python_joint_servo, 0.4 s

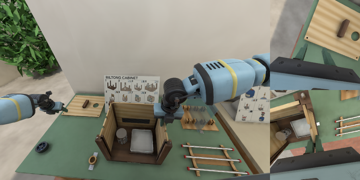R joints 132 37 -124 121 -83 64 86, 398 -169 231, 1 -1 -100, -16 -99 0, 6. L joints 99 43 -117 49 -74 39 5, 650 473 85, 38 0 -92, 1 -100 0, 50. Torso joints 471. Base. Head -6 40. Camera 155 -8 660, 76 -7 -64, -10 -100 0
right.servo_j([2.305, 0.641, -2.170, 2.111, -1.449, 1.122, 1.508])
right.gripper.move(0.006)
left.servo_j([1.734, 0.751, -2.044, 0.861, -1.295, 0.675, 0.085])
left.gripper.move(0.050)
torso.move(0.471)
base.move(0.000, 0.000, 0.000)
head.move(-0.098, 0.701)

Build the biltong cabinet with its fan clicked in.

right.servo_j([2.303, 0.644, -2.171, 2.109, -1.451, 1.122, 1.504])
right.gripper.move(0.022)
head.move(-0.099, 0.703)
